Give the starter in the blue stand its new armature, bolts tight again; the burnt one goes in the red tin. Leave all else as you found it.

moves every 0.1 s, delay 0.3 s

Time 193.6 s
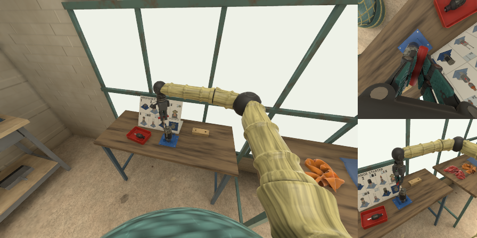C541 R472643422500600500476500597014e580581369

R499493500501476500500
R500497500501463500500e501501500
R500499500500454500500
R499500500500450500500e500502500
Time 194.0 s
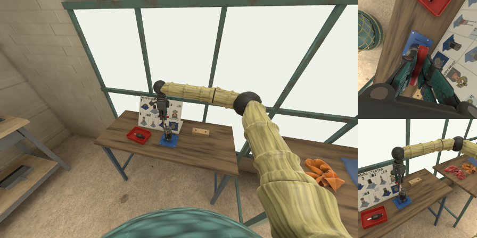C541 R472641422500600499504501600014e581580369

R499500499500449500500
R500500499500449500500e501502500
R499498500500449500500e501502499
R499500499500449500500e500502500
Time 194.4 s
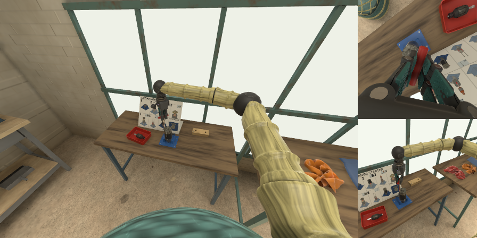C541 R472641422500600500443500582014e580581369

R499500499500448500500e499500500
R500499499500448500500e500499500
R500500499500449500500e500501500
R500499500500449500500e500502500
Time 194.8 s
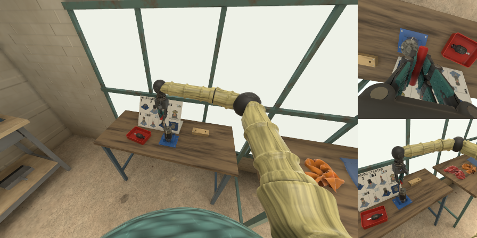C541 R472641421500600500402500519014e580581369

R500499500500448500500
R500500499500448500500e501500500
R500500499501449500500e501503500
R500500500501449500500
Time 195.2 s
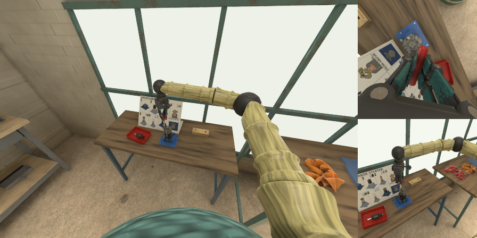C541 R472641421500600500417499445014e580581369

R500499500500449500500e500498500
R500499499500449500500e500504501
R500500499500448500500
R501500500500448500500e501500500
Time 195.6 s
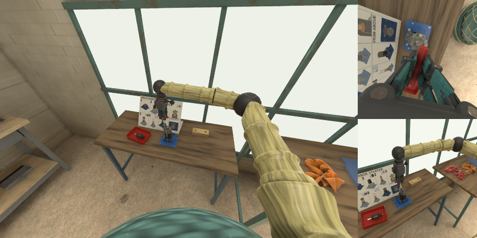C541 R472641421500600500479500402014e581581369

R500499500500448500500e500502500
R500500500500449500500e500502500
R500500500500448500500e500500500
R500500500500448500500e500500500
